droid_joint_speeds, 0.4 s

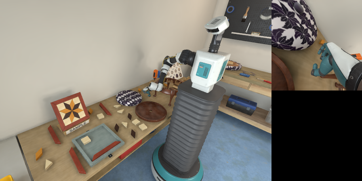R joints -60 50 108 5 -81 124, 2 -543 47, -32 -3 -95, -10 -99 6, 25, tips 16 19 106, 16 75 108, 6 43 74, -10 40 66, -22 39 59. Torso joints 448. Base. Camera 1146 327 884, -65 -59 -48, -70 71 7

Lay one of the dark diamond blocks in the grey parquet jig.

[-0.04, 0.26, -0.57, 0.72, 0.23, -0.06, 0.74, 0.000, 0.000, 0.000, 0.000, 0.000, 0.000, 0.000, 0.000, 0.000, 0.000, 0.000, 0.000, 0.000, 0.000, 0.000, 0.000, 0.000, 0.000, 0.000]
